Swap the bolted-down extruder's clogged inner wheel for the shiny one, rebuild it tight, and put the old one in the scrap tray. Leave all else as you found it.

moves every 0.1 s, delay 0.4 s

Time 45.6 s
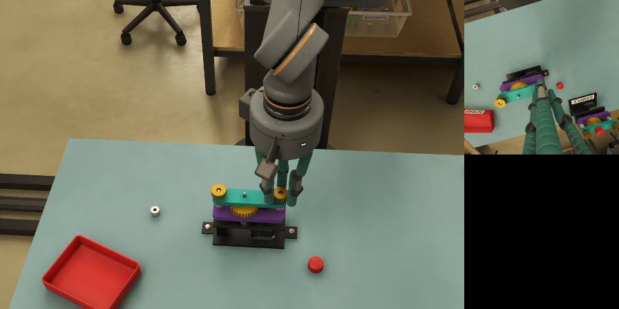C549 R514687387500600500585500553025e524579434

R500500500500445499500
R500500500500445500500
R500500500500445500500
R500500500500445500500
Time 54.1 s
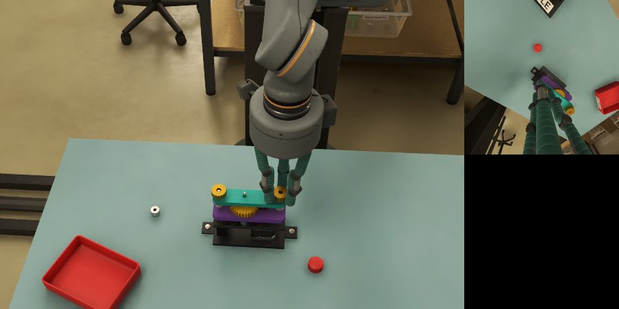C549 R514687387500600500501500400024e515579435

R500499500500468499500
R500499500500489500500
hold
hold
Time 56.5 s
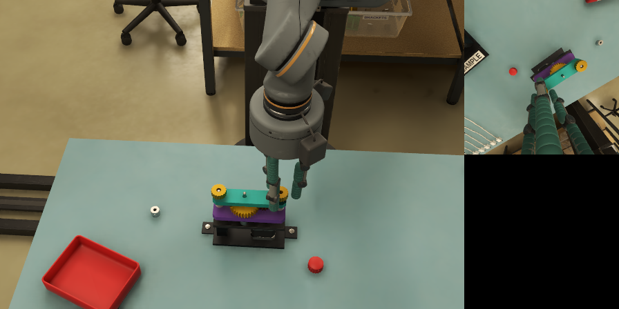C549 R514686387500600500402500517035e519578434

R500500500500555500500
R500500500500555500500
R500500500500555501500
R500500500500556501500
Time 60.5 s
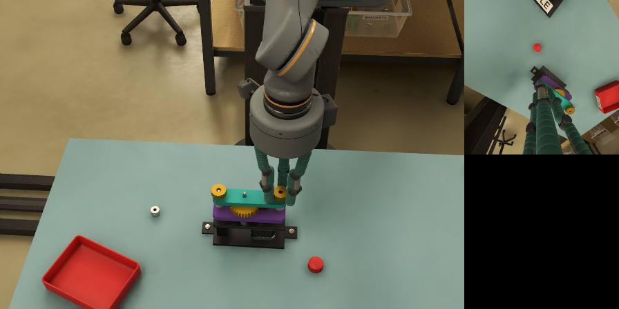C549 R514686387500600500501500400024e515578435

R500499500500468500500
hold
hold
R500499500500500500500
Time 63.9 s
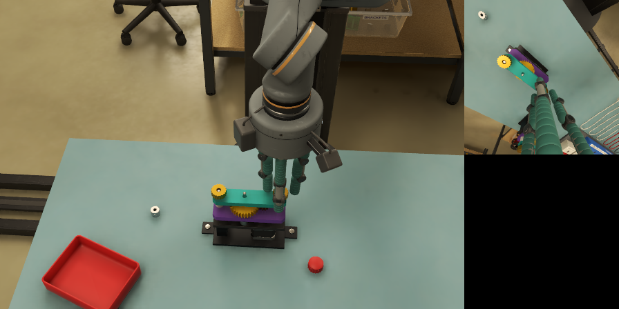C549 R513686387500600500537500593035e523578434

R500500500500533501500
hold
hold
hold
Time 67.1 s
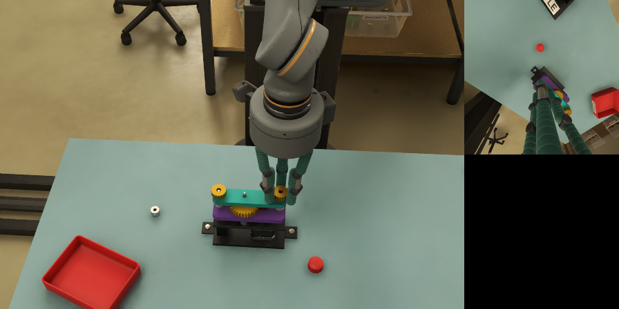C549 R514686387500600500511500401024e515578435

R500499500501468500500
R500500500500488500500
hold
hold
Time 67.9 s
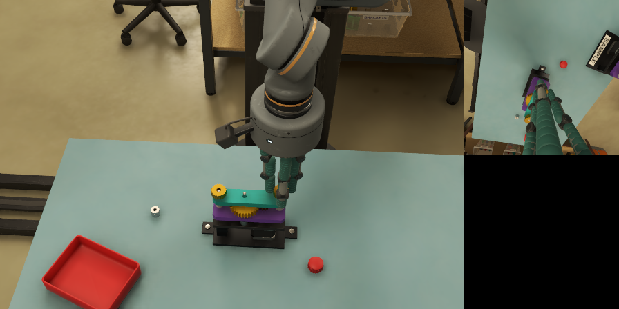C549 R514686387500600500586500448024e513579436

R512485498500519500500
R522498495501519500500
R530516493501519501500
R534532493500519501500
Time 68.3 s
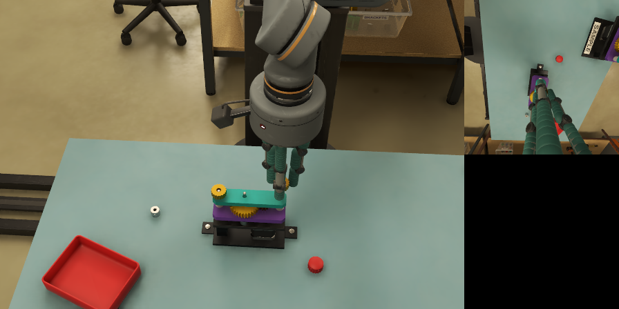C549 R514677387500600500569500427024e514576439

R530543495499519500500
R523548496499520500500
R513549497499519500500
R506548499499519499500
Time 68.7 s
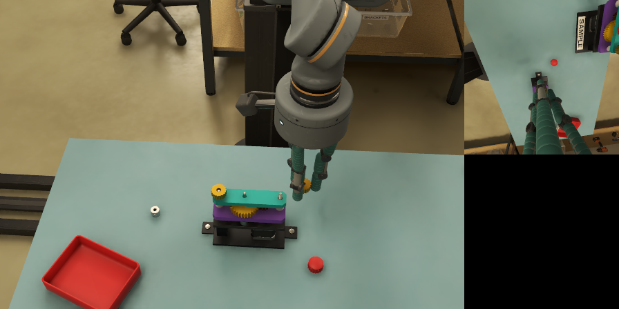C549 R526683384499600501545501411024e522579434

R501539500499520499500
R499528500499520500500
R499517500499519500500
R500509501499518500500
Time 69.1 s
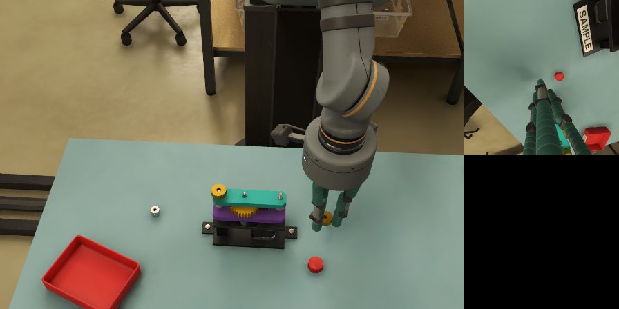C549 R533704383500600501517501402024e527590425

R500504501500511500500
hold
hold
R500500500500500500500
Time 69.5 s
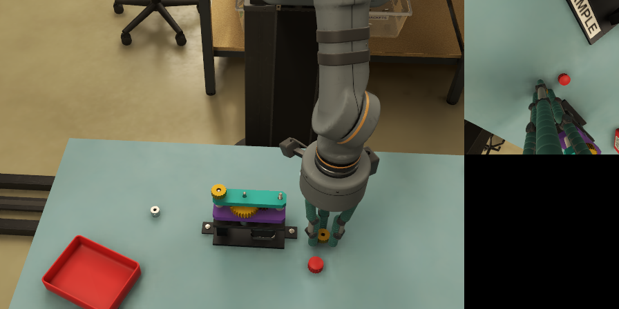C549 R533713383500600500488500401024e528594422

hold
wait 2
R500500500500500500510
R500500500500500500509
hold
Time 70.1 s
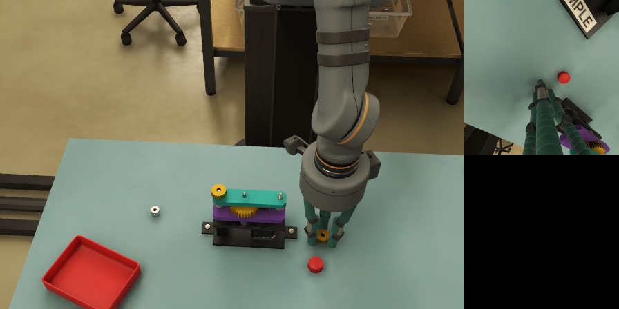C549 R533713383500600500484500401024e528594421

hold
hold
R500495500500506500500
R500488500500514500500
R500475500500518500500
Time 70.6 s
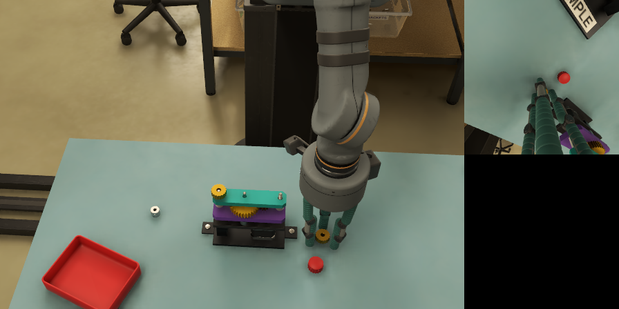C549 R533713383500600500484500401033e528594421

R500463500500519500500
R499457500500519500500
R497455500501520500500
R488454501501520500500
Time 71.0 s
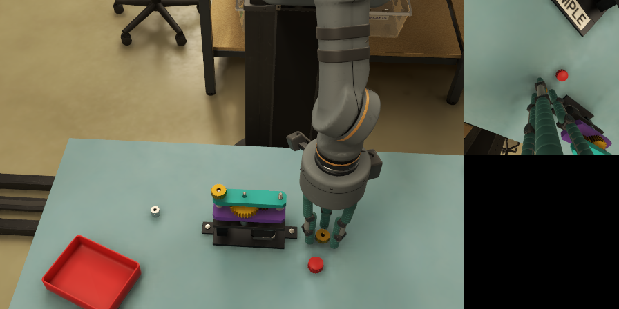C549 R533709383500600500471500404033e528591424

R477456503501519500500
R463463505500519500500
R453471505500519500500
R448480506501519500500
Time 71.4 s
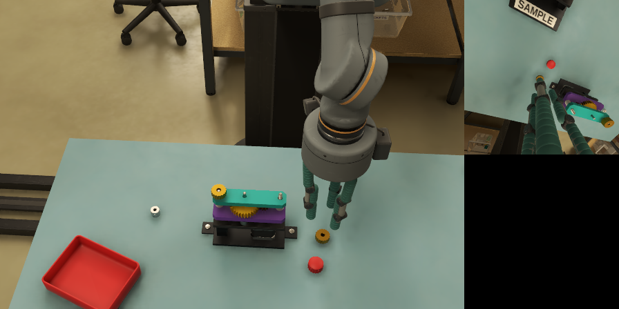C549 R532690383500600500444500417033e526580432

R447488506501519500500
R447497506501519501500
R448505506500520501500
R462514505500520500500
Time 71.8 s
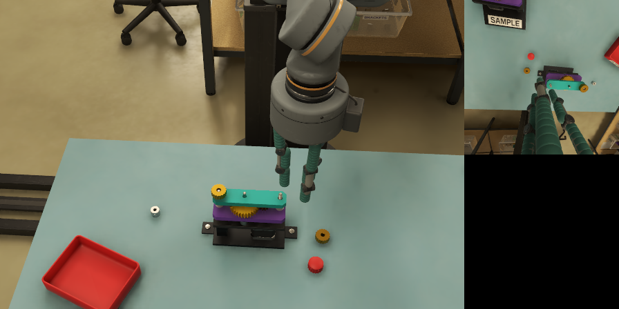C549 R515675386501600499423500436033e516574439

R477522503500519500500
R490526502500519501500
R498525500500519501500
R501518500500519501500
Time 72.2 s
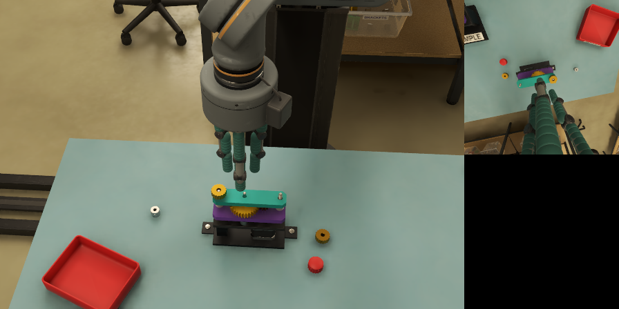C549 R495674388500600500409500458033e506575440

R500510500500518501500
R500504500500512500500
R500502500500504500481
hold
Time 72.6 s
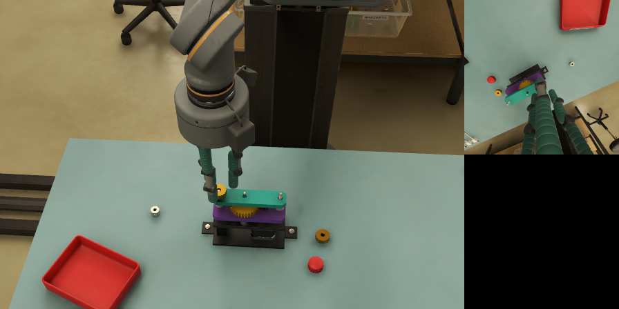C549 R489685389500600500401500490033e502579436

R500500500500500500500
hold
hold
R500499500500498500500
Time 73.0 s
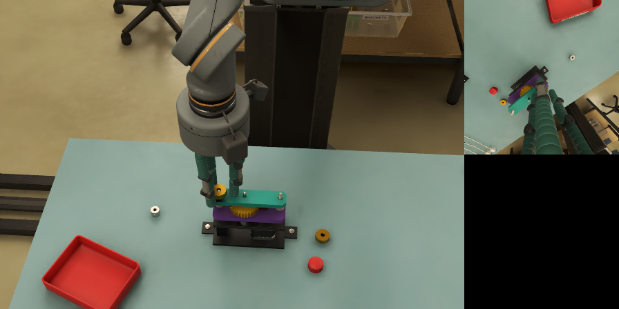C549 R489687389500600500400500504031e503580435

R500499500500493500500
R500499500500475500500
R500499500500457500500
R500499500500449499500
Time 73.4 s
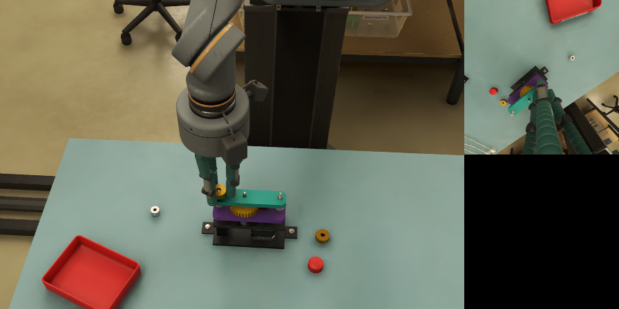C549 R489687389500600500400500504024e503580435

R500499500500447499500
R500499500500447499500
R500499500500447500500
R500499501500447499500
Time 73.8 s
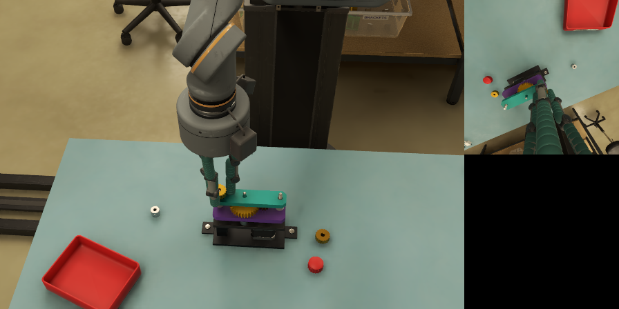C549 R489687389500600500408500461023e501580436

R500499501500447499500
R500499501500447499500
R500499501500447499500
R500498501500447499500
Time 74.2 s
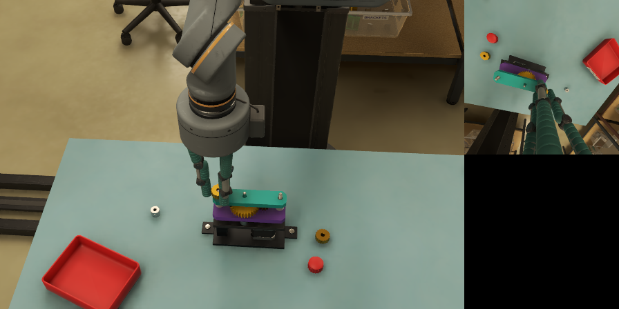C549 R489687389500600500464500407023e500580437

R500498501500451499500
R500498501500469499500
hold
hold
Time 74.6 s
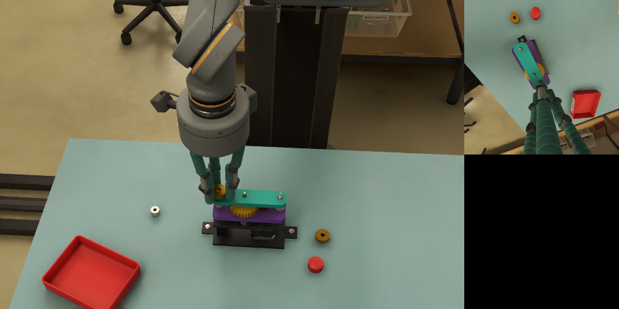C549 R489687389500600500541500409023e499581437

R500498501500500499500
hold
R500498501500500500512
R500498501500502500500
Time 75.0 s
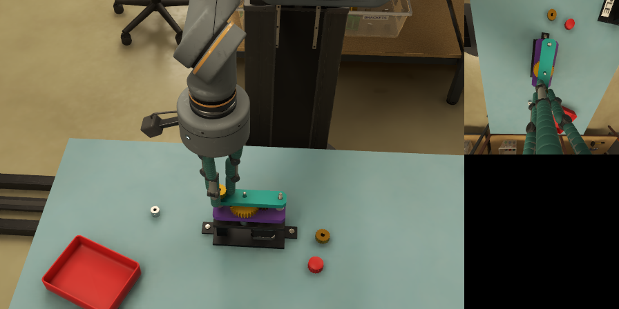C549 R489687389500600500571500430023e498581437

R500498501500507499500
R500500500500525499500
R500501499500544500500
R501501500500552500500
R501500500500554501500
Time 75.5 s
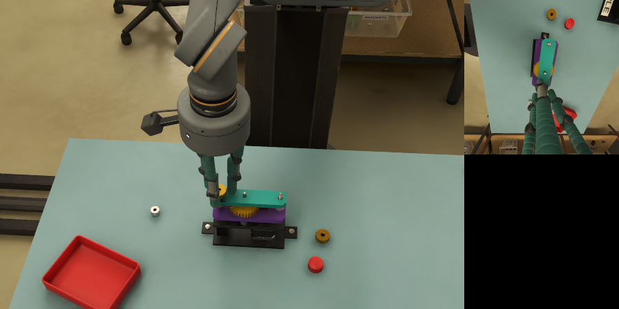C549 R489686389499600500570501428033e499581438

R500500500500554501500
R500500500500554500500
R500500500500553500500
R500500500500554500500
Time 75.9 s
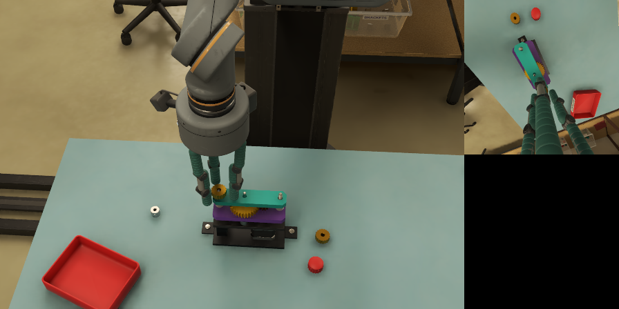C549 R489687389500600500502500400035e499580437

R500500500500554500500
R501500500500554501500
R500500500500554501500
R500501500500554500500
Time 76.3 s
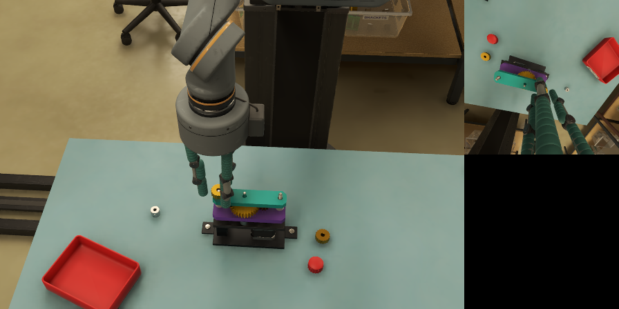C549 R489687389500600500429500430035e501580436

R500501500500554500500
R500500500500554500500
R500500500500554500500
R500500500500555500500
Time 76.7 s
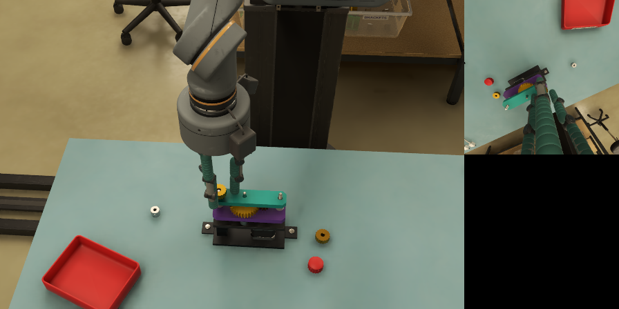C549 R489687389500600500400500493035e502579436

R500500500500554501500
R500500500501553501500
R500500500500554500500
R500500500500554500500
